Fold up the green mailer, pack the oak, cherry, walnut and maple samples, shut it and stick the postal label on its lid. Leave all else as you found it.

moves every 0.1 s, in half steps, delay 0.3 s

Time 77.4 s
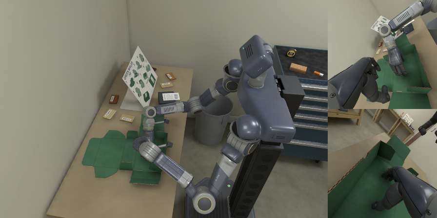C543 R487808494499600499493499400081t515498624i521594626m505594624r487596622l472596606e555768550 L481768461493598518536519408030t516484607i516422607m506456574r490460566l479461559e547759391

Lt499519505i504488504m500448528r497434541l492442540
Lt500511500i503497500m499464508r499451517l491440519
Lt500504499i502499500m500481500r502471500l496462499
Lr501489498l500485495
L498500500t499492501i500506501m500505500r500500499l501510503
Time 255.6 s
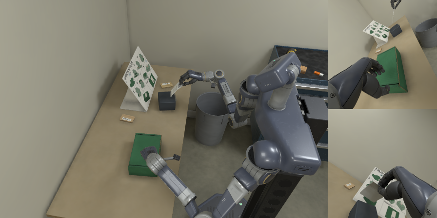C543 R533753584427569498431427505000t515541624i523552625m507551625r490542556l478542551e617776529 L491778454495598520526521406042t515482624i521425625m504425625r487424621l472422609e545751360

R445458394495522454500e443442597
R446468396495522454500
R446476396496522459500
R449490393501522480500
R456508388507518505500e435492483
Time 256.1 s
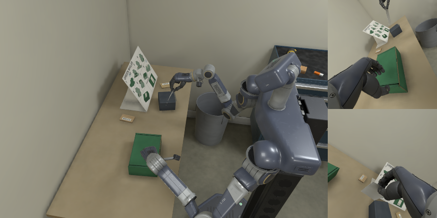C543 R519743556463593505410463522000t515541624i523552625m507551625r490542556l478542551e609770541 L491778454494598520526521406042t515482624i521425625m504425625r487424621l472422609e545751360

R461526385511514525500e472528455
R464538388515514535500e497550436
R465548390517512538500e512558426
R464552394520510541500e519552428
R462550401517502541500e525540444 L502512499
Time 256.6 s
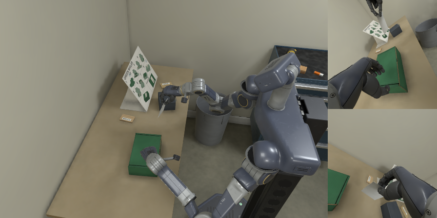C543 R506745526467593515414463537000t515541624i523552625m507551625r490542556l478542551e588762545 L491778454495598520526521406042t515482624i521425625m504425625r487424621l472422609e545751360

R461544409513490539500e530528461 L502522499
R460536423510474533500e537516484 L502528499
R460530439508462528500e536506505 L500528500
R461526452507458526500e530498519 L501526502
R462524459507458526500e518494524 L501526502
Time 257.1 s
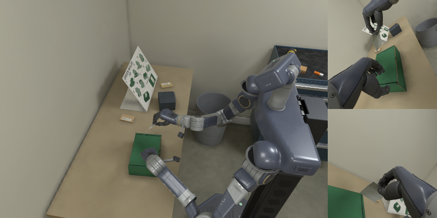C543 R494758499436573526434431529000t515541624i523552625m507551625r490542556l478542551e593774529 L491781454495598520526521406042t515482624i521425625m504425625r487424621l472422609e546752360

R476514476506472516500 L502516499
hold
hold
R501496504498500501500 L503498500
L501500502500502500500
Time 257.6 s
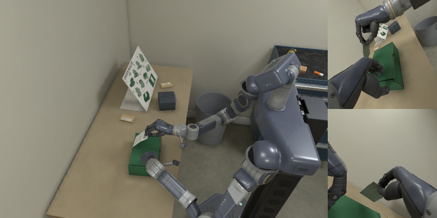C543 R484763486419558507443418504000t515541624i523552625m507551625r490542556l478542551e599774532 L491787454495598520526521406042t515482624i521425625m504425625r487424621l472422609e548755361

L501500502
hold
hold
hold
hold
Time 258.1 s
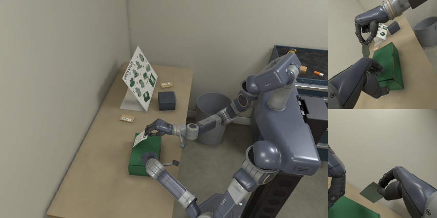C543 R484763487418557507443418505000t515541624i523552625m507551625r490542556l478542551e600774532 L491787454495598520525521405042t515482624i521425625m504425625r487424621l472422609e548755361

R504500502
hold
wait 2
R503518500500504500500 L503508500
R504540499500506500500 L503518500
R511550498500504500500 L503522500
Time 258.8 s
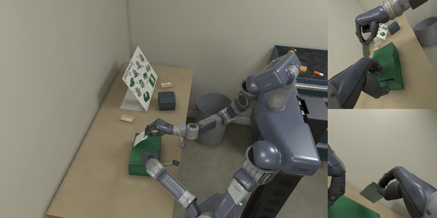C543 R484763487418557507443418505000t515541624i523552625m507551625r490542556l478542551e600774532 L491787454495598520525521405042t515482624i521425625m504425625r487424621l472422609e548755361

R521548497 L503522500
R530546498e530502498 L504516499
R533546498
R530546498 L503510500m500500501
R527542498
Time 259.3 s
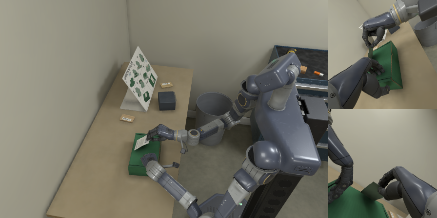C543 R487774487418557509443418507000t515541624i523552625m507551625r490542556l478542551e606777528 L491791454494598521525522406042t515482624i521425625m504425624r487424621l472422609e549757362

R519534497
R511526498
R506516500 Lm500500502
hold
hold
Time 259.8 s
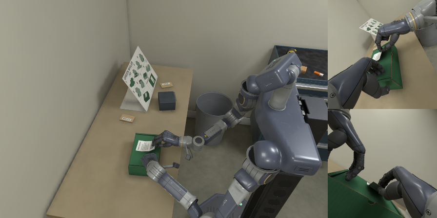C543 R494785486418557509443418507000t515541624i523552625m507551625r490542556l478542551e610775531 L491791454494598521525522406042t515482624i521425625m504425624r487424621l472422609e550757362

hold
Lm500500502
hold
R501498502500496500500
R500498503500492500500t500513495m498493497r500501500
R498500504500490500500
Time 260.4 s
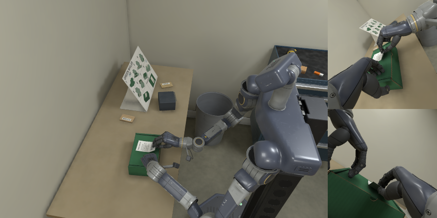C543 R494786486419557509443418507000t516541624i523552625m507551625r490542556l478542551e610775532 L491791454494597521525522406042t515482624i521425625m504425625r487424621l472422609e550757362

R495500504500490500500
R498500504 Lm500499502
hold
hold
hold
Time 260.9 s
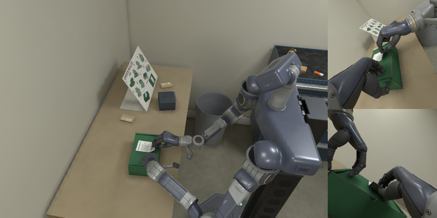C543 R494786486418557504443418503000t515541624i523552625m506551625r490543556l478542551e610773536 L491791454494597521525522406042t515482624i521425625m504425625r487424621l472422609e550757362

hold
Lm500498501
R499500498
hold
hold
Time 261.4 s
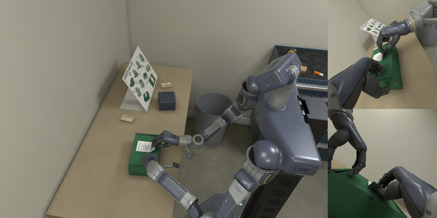C543 R494786486418557503443418502000t515541624i523552625m506551625r490543556l478542551e610773536 L491791454494597521525522406042t515482624i521425625m504425625r487424621l472422609e550757362

hold
Rt500506498i499497499m500497499 Lm500498502
R499500498t501500500i500499500m500499500
R500500500t500498500i500502500m500501500
R504500499t500497500i500503500m500503500
R510498499t500496500i500504500m500504500
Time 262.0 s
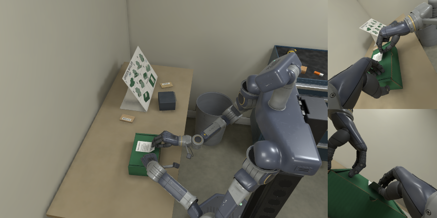C543 R494786486418557503443418502000t515541624i523552625m506551625r490543556l478542551e609773536 L491791454494597521525522406042t515482624i521425625m504425625r487424621l472422609e550757362

R516498500t500491500i500508500m500511500r500499502l500499501
R521500500t500490500i500508500r500500504l501498505
R524500500t500490500r500499505l500499504
R528498499t499492501m500503500r500499503l501498504
R530492501500502494500r500497504l500499504
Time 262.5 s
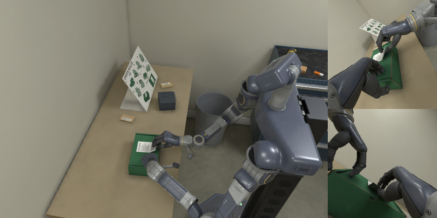C543 R495786486418557503443418502003t515537624i523556625m506554626r490543556l478542551e610772537 L491791454494597521525522406042t515482624i521425625m504425625r487424621l472422609e550757362

R517476504499508480500l501499504
R498460507498512464500t497497500r500498503l500501503
R483462504498508454500t496499500r500500502l500500502 Lm498503501
R472476501496502453500l500500501e436508481
R459490501496498453500t499502500r500501501e397482513 Lm499504500
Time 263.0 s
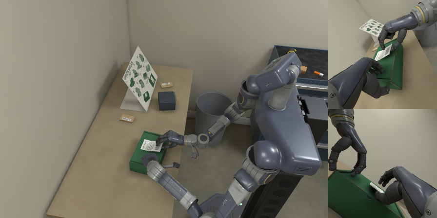C543 R501785486420560504440420503022t518526625i523563625m506563625r490540562l479539557e613771539 L492791455494597522524522406044t515482624i521425625m505422626r487424621l472422609e550757362

R447498503496498453500r500501501e378466515
R442500503495500451500t500503500 Lm499505500
R440500501494500450500
R442504500495500454500t501503499 Lm499505500
R444510503494500460500
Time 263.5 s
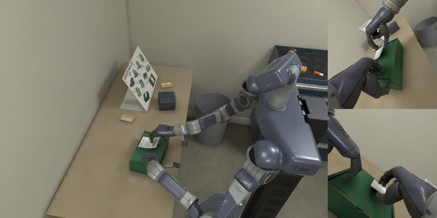C543 R495780488452587505413451508023t514525625i523563625m506564625r490540565l479539559e593770536 L492791455494597522524522406044t515482624i521425625m504422626r487424621l472422609e550757362

R447520503496500471500 Lm499506500
R453532504497500487500
R467536502499500498500t501500500 Lm499506500
R486530502 Lm499506500
R507520499e508506503 Lm499507500
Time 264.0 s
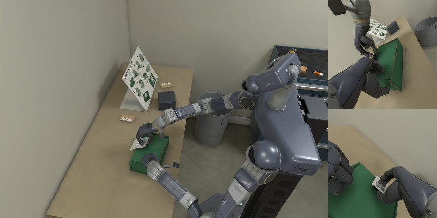C543 R479783489494600501401494510019t514529624i523563625m506564625r490541566l479539559e566755535 L492791455494597522524522406043t515482624i521425625m504423625r487424621l472422609e550757362

R531512497t500503500i500499500m500498499 Lm500507500
R553512494t500507498i500496499m500495498r500500498l500500498
R566512493t500508498i500494499m500493498r500500497l501500497
R569508494t501507499i500495499 Lm500502501
R566504493t500502500m500499500r500500497l501501497e542524509 Lm500501501
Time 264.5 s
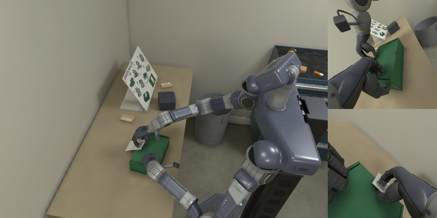C543 R476788489494600500401494510022t516529624i523566625m506565626r490541566l479539559e566755534 L492791455494597522524522406041t515482624i521425625m503427625r487424621l472422609e550757362

R566504493t499493503i500503501m500505502r500500502l500500502e541522507 Lm500500501
R566504493t499492502e541524504
R550498494t499491502i500504501r500500502l500500504 L500506497m500499501
R526488496t499492502i500501500r500500502 L500498497m500498502
R507474499t500495501l500500501 L499484498
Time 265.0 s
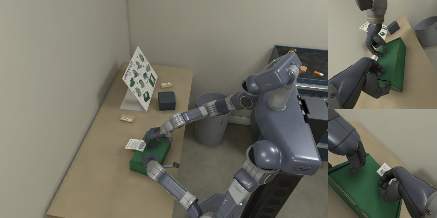C543 R493789487494600500401494510008t516538622i523561625m506560624r490540562l479540556e578763536 L491791455494597521524522406041t515482624i521425625m504428625r487424621l472422609e550757362

R502458499t500499500 L500468500m500498501
R503462500t500501500 L503466500
R504480502 L503480500m500499499
R504494499t500501500
hold
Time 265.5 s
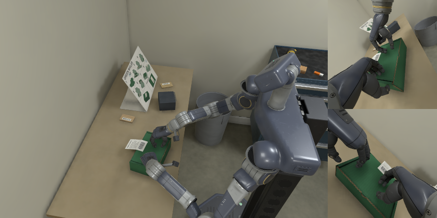C543 R499784486495600500401495510021t515528625i523564625m506564626r491540566l479539560e579764536 L491788454495598520525521405042t515482624i521425625m504426626r487424621l472422609e548756362

hold
hold
hold
R501500502
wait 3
R528476489500494500500t500492500i500508500m500508500 L499468480503500500500e497484484
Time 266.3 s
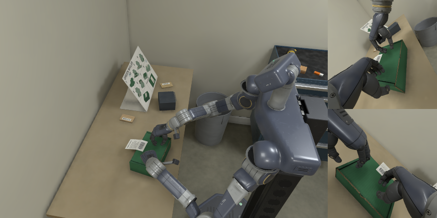C543 R499782486495600501401495510019t515530625i523564625m506564626r491540566l479539560e578763537 L491785454495598520525521405042t515482624i521425625m504425625r487424621l472422609e547755361

R553458473500484497500t500484500i500516500m500517500 L496442459506502500500
R567466450500476494500t500477500i500523500m500524500e491492502 L497454444516504500500
R574484430500472494500t500480500i500520500m500520500e490498495 L501482441529506496500
R576494423500470494500e490504485 L503498436534506497500
R570496428500470494500e487504482 L505502435536506498500
R544498456500482497500e490500488 L505504435534506497500
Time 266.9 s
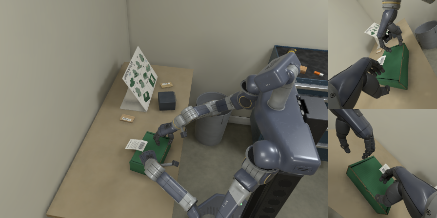C543 R509776481497600500400497499048t515516625i523579626m506579626r491540566l479539560e578762537 L490777447495597526523526406042t515482624i521425625m504425625r487424621l472422609e550753357

R517500486500494497500 L503504436536506495500
L503504436534506497500
L503504436534508497500
R501498502 L505504435533508495500
L506504442531506497500
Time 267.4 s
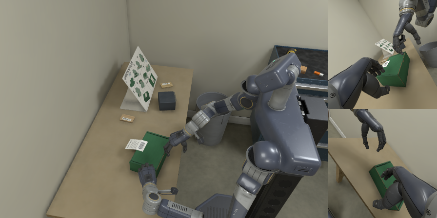C543 R523775466500600500402500480073t515503625i524591625m506591626r491540566l479539560e575762534 L491777430500582557520555419042t515482624i521425625m504425625r487424621l472422609e564763356

L504502465520504499500
hold
hold
L503500503
hold
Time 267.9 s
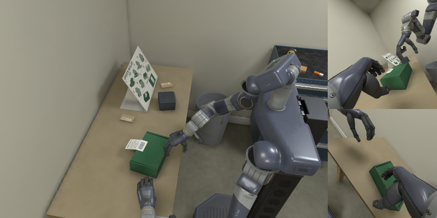C543 R522775466501600500402501480073t515503625i524591625m506591626r491540566l479539560e575762534 L492777416505563578517576437042t515482624i521425625m504425625r487424621l472422609e566766358

hold
hold
L503500503
hold
hold
hold
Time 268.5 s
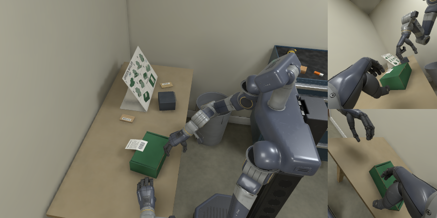C543 R522775466501600500402501480073t515503625i524591625m506591626r491540566l479539560e575762534 L492777416506563577517576437042t515482624i521425625m504425625r487424621l472422609e566766358

hold
Lt500503501i500495501m500498500r500502500
Lt499512502i501487502m501490501r501513495l501506500
Lt500522500i502476500m501480501r501529478l504525491
Lt500526498i503476498m502474500r502532458l507539470
Li502485498m502478499r503520455l505531454
Li501492498r502508470l502513461
Lt500503499r500502489l500501482
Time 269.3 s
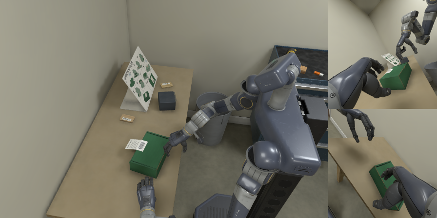C543 R522775466501600500402501480073t515503625i524591625m506591626r491540566l479539560e575762534 L492777416506563577517576437057t515489626i521416627m504419626r488432619l473425609e566766358

Lr500501494l501500495
Ll501500498 B501500499
Lr500500498 B505503492
Lr500500499 B514507477
B524511461
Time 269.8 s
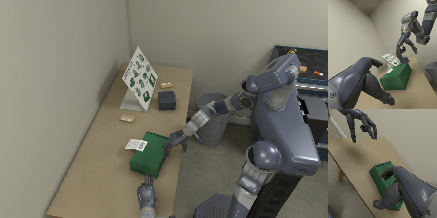C543 R522775466501600500402501480073t515503625i524591625m506591626r491540566l479539560e575762534 L492777416506563577517576437096t515512623i524395625m506394626r490460570l478461562e566766358

B532514448
B539517438
B543519432
B543519431
B540517435
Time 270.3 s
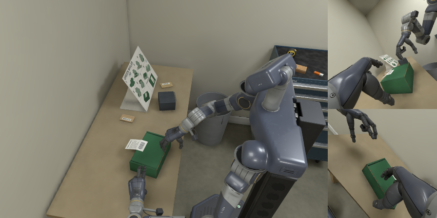C543 R516775474500600500400500490073t515503625i524591625m506591626r491540566l479539560e575762536 L480777428514563576510576435096t515512623i524395625m506393626r490460567l479461560e547766362

B536515442
B529513452
B520510466
B510505483
L506496496500500500500
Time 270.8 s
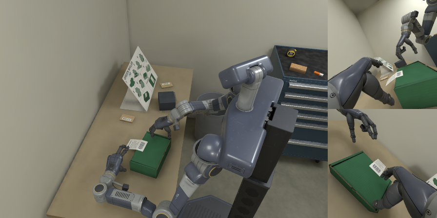C543 R502775494501600500401501513073t515503625i524591625m506591626r491540566l479539560e575762541 L457778457531563571496576435096t515512623i524395625m506393626r490460567l479461560e505766379

hold
hold
hold
hold
hold
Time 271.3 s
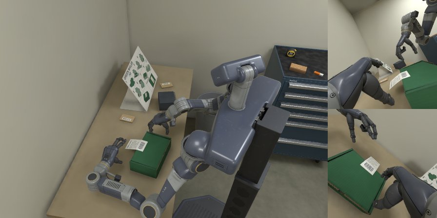C543 R500775502501600500402500521073t515503625i523591625m506591626r491540566l479539560e576762542 L452777468537563568490576435096t515512623i524395625m506393626r490460567l479461560e496766385

hold
hold
L504498500
hold
E505501
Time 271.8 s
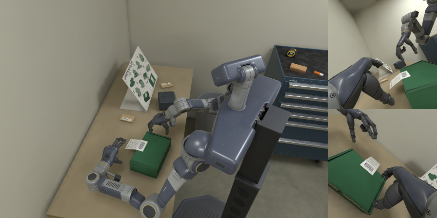C543 R500775502501600500402501521073t515503625i523591625m506591626r491540566l479539560e576762543 L451778468537563568490575435096t515512623i524395625m506393626r490460567l479461560e495766385

E525507
E557516
E590526
E612532
E617533
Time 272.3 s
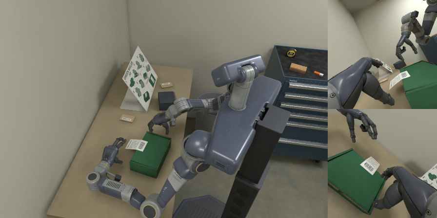C543 R500775502501600500402501521073t515503625i523591625m506591626r491540566l479539560e576762543 L451778468537563568490575435096t515512623i524395625m506393626r490460567l479461560e495766385

E604529
E574521
hold
hold
hold
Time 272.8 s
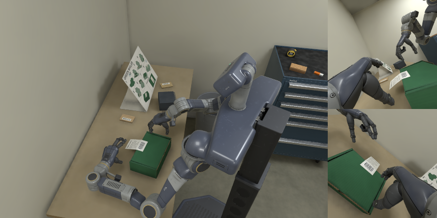C543 R500775502501600500402501521073t515503625i523591625m506591626r491540566l479539560e576762542 L452778468537563568490576435096t515512623i524395625m506393626r490460567l479461560e495766385

hold
hold
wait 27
R503520501 L500520509502498490500t500488502i500508501m500508500
R503540501 L495540518502498479500t500483502i500512501m500512500
R504550500 L495548524502498475500t500485501i500511500m500511500
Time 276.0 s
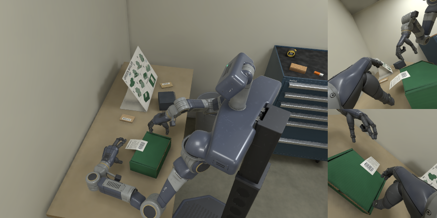C543 R500775502501600500402501521073t515503625i523591625m506591626r491540566l479539560e576762543 L452778468537563568490576435096t515512623i524395625m506393626r490460567l479461560e495766385

R505548502501500502500 L497546523504498479500t500490500m500511500
R503538501 L503540523501498488500t500490500i500507499m500512500
R503526501 L505532522500498496500t500487500i500511500m500512500
R503520501 L508530523t500488500i500512500m500512500
R502516499e509502500 L510526522t500491500i500511500m500512500
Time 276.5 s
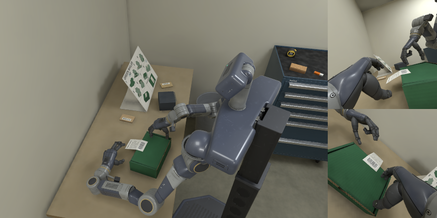C543 R500785502500600500402500521073t515503625i523591625m506591626r491540566l479539560e583767539 L451787473546555570504577437073t515495625i523408626m506406626r490460567l479461560e493766392

R504512498 L507516515t500502500i500501500m500501500
Lt501491498i500505499m500505498r500499498l500499498
Rm501501501 Lt500499500i500504500m500504500r500499500l500500499
Lt500497500m500505500
L502498499i500501500m500500501r500500501l500500501
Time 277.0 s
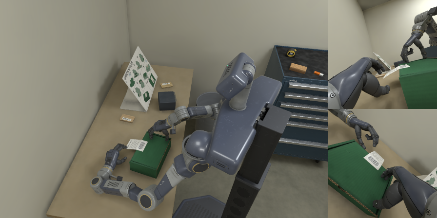C543 R500789502498600501402498521073t515503625i524591625m506590625r491540566l479539560e586768538 L452795479546554570506577437046t515482625i523422626m506422626r490460566l479461560e492766397

Lt501484497i500507499m500506498r500500498l500500499
L503498503t500499500i500501500m500501500r500501500l500500501
L507500516i500501500
L513502529502500499500t499508501r500500501l500500501
L516502537e500502511
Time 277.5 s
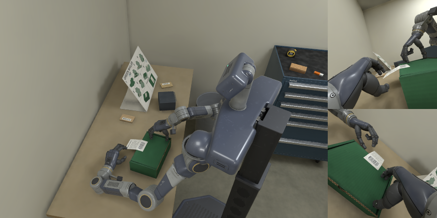C543 R500789502498600501402498521073t515503625i524591625m506590625r491540566l479539560e587769538 L452795479546554570506577437028t516472624i524429625m506429624r490460565l479461559e492766397

Rm501502502 L516502537504498498500
Ri500499500 L516504537
L515504535
L510500522
Ri500501500 L503498507
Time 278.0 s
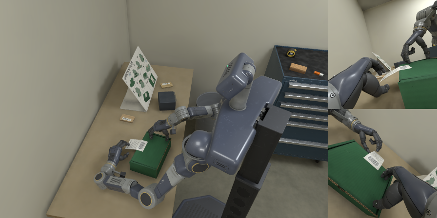C543 R500789502498600501402498521073t515503625i524591625m506590625r491540566l479539560e586769538 L455795487546552572507579439036t515478624i523428625m506428625r490460566l478461560e493767399

Ri500501500m501503501 L500498500502498499500
hold
Lt500495500i500503500m500504500
Lt500494500i500504500m500505500
Lm500505500
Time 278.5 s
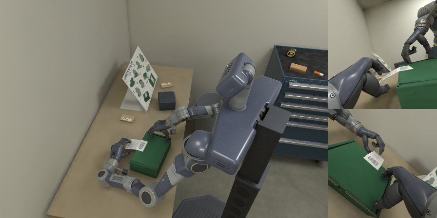C543 R500789502498600501402498521073t515503625i524591625m506590625r491540566l479539560e586769538 L457796491546551572508579439036t515478624i523428625m506428625r490460566l478461560e494768401

Lt500495500i500504500m500505500
Rm501503502 Lt500496500i500504500m500505500
Lt500496500i500504500m500505500
Rm501504502 Lt500496500i500504500m500505500
Lt500496500i500504500m500505500
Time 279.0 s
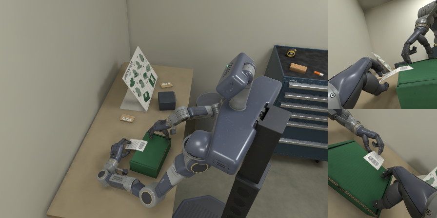C543 R500789502498600501402498521073t515503625i524591625m506590625r491540566l479539560e586769538 L457795491546551573508579439025t515472624i523432625m506434625r490460566l478461560e494768401

Lt500496500i500504500m500505500
Lt500496500i500504500m500505500
Lt500496500i500504500m500505500
Rm500504501 Lt500496500i500504500m500505500
Lt500495500i500504500m500505500
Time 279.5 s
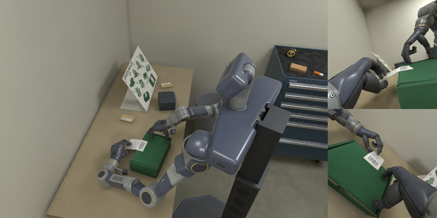C543 R500789502498600501402498522073t515503625i524591625m507590626r491540566l479539560e586769538 L457795491546551573508579439011t515466624i524439625m506442625r490460566l478461560e494768401

Lt500495500i500505500
Rm501505501 Lt500495500i500505500
Lt500498499i500501500
Lt501491496i499503498m499505497r500500499l500500499
Lt502483493i498506497m499509495r500500497l501500497
